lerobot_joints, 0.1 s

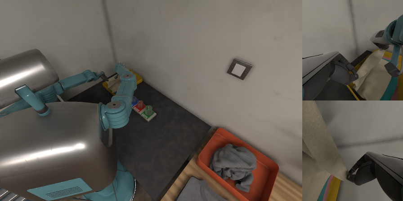R joints 81 20 -90 36 27 -32 27, 774 -321 105, 36 -52 -78, 92 33 20, 0, tips 15 39 124, 17 53 125, 6 44 67. L joints 82 -13 -92 38 46 -40 91, 657 -147 112, 11 -50 -86, -99 -17 -3, 0, tips 15 -39 123, 16 -54 124, 7 -45 63. Torso joints 305. Base. Camera -302 -305 903, 63 -15 -76, -22 -98 1
{"right_j1.pos": 81.1, "right_j2.pos": 20.0, "right_j3.pos": -90.3, "right_j4.pos": 36.3, "right_j5.pos": 27.4, "right_j6.pos": -32.1, "right_j7.pos": 26.9, "right_grip.pos": 0, "right_thumb_x.pos": 15.0, "right_thumb_y.pos": 38.5, "right_thumb_z.pos": 123.7, "right_index_x.pos": 16.6, "right_index_y.pos": 53.3, "right_index_z.pos": 124.6, "right_middle_x.pos": 6.2, "right_middle_y.pos": 43.8, "right_middle_z.pos": 66.6, "left_j1.pos": 81.9, "left_j2.pos": -13.0, "left_j3.pos": -92.4, "left_j4.pos": 38.2, "left_j5.pos": 45.6, "left_j6.pos": -39.7, "left_j7.pos": 91.1, "left_grip.pos": 0, "left_thumb_x.pos": 15.0, "left_thumb_y.pos": -39.5, "left_thumb_z.pos": 123.3, "left_index_x.pos": 16.5, "left_index_y.pos": -53.9, "left_index_z.pos": 124.3, "left_middle_x.pos": 6.7, "left_middle_y.pos": -45.0, "left_middle_z.pos": 62.7, "t1.pos": 305.2, "forward.pos": 0.0, "left.pos": 0.0, "turn_left.pos": 0.0}

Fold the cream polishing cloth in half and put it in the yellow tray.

{"right_j1.pos": 80.8, "right_j2.pos": 21.9, "right_j3.pos": -90.4, "right_j4.pos": 38.7, "right_j5.pos": 28.6, "right_j6.pos": -32.6, "right_j7.pos": 25.7, "right_grip.pos": 0, "right_thumb_x.pos": 15.5, "right_thumb_y.pos": 40.7, "right_thumb_z.pos": 123.5, "right_index_x.pos": 16.9, "right_index_y.pos": 50.5, "right_index_z.pos": 123.7, "right_middle_x.pos": 5.9, "right_middle_y.pos": 43.7, "right_middle_z.pos": 66.0, "left_j1.pos": 81.2, "left_j2.pos": -13.0, "left_j3.pos": -92.7, "left_j4.pos": 39.4, "left_j5.pos": 44.3, "left_j6.pos": -40.2, "left_j7.pos": 93.0, "left_grip.pos": 0, "left_thumb_x.pos": 16.4, "left_thumb_y.pos": -47.3, "left_thumb_z.pos": 120.5, "left_index_x.pos": 17.9, "left_index_y.pos": -48.4, "left_index_z.pos": 122.2, "left_middle_x.pos": 6.7, "left_middle_y.pos": -45.0, "left_middle_z.pos": 62.6, "t1.pos": 305.2, "forward.pos": 0.0, "left.pos": 0.0, "turn_left.pos": 0.0}
